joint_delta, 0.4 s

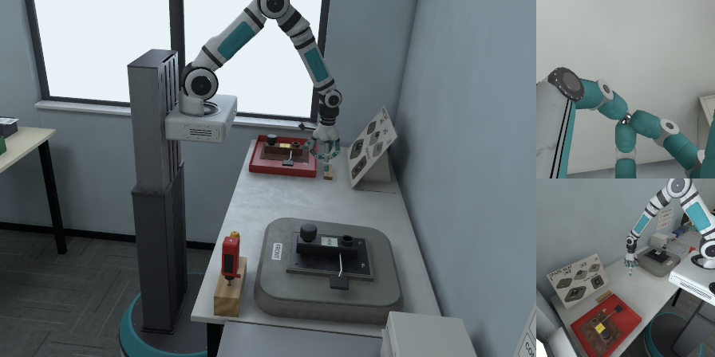R joints -16 36 113 1 31 -7, 521 139 198, 0 1 -100, 93 38 0, 8, tips 0 -12 132, 105 -34 135, 7 10 132, -7 10 132, -107 -34 135. Torso joints 826. Base. Camera 393 -1548 948, -4 89 -45, 100 8 5

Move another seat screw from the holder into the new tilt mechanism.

R619467564488470444498t500502500i500500500m499499499r501499500l498499498 B500500500
